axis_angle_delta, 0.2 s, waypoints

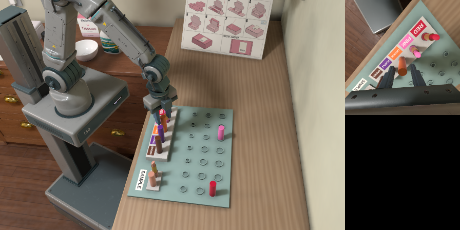R 461 61 101, 1 1 -100, 34 94 1, 37. Camera 927 -548 912, -39 57 -72, 86 51 -6

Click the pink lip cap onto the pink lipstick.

position: 0.0 0.0 0.6; rotation: -0.56 0.83 0.01 0.7
